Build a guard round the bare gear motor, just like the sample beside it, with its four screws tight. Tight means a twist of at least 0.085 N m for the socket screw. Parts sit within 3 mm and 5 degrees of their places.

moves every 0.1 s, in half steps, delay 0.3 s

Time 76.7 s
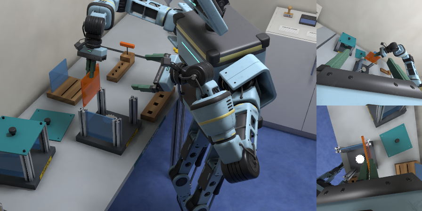C539 R434763622488595472407500537005e458717712 L488702545416529546533461586110e568746484

R500508500
R500506500
hold
hold
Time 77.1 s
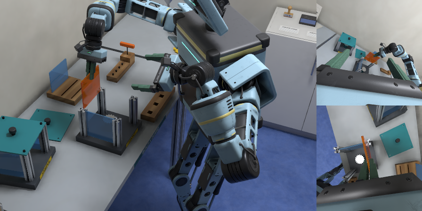C539 R434765622489595471407500538005e458718712 L488702545416529546533461586110e568746484

hold
R500506500
R500516500
R501534502
R503546500
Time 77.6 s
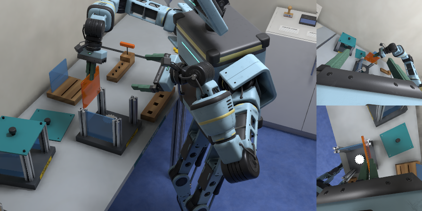C539 R433767622488595472407500537005e458719712 L488702545416529546533461586110e568746484

R500560500e498522504
R500568500e497524502
R501572502e496528501
R501570502e497528500
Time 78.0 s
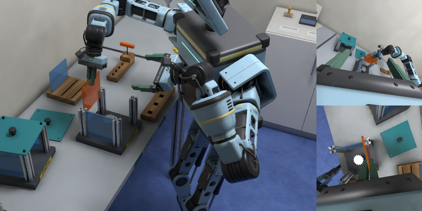C539 R433778622488595471407500537005e457723713 L488702545416529546533461586110e568746484

R501564502500498500500e499526498
R502556499e498524497
R502546499e498520497
R500532500e499514498
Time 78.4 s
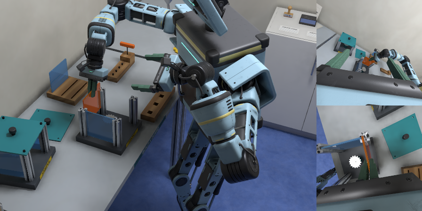C539 R434792622489595471407500537005e457729713 L488702546416529546534461586110e568746484

R500514500
R501508502
R500502500
hold
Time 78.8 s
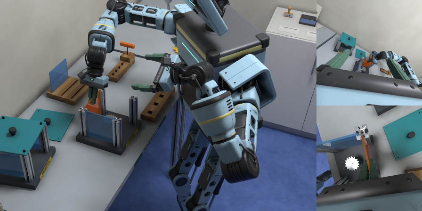C539 R434798622489595471407500537005e456732712 L488702546416529546533461586110e568746484

R500500500
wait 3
R500500500500500500519
hold
hold
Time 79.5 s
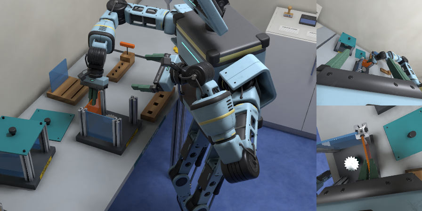C539 R434799622489595471407500537005e456732712 L488702545416529546533461586110e568746484

hold
R500494500
R500480500
R500458500
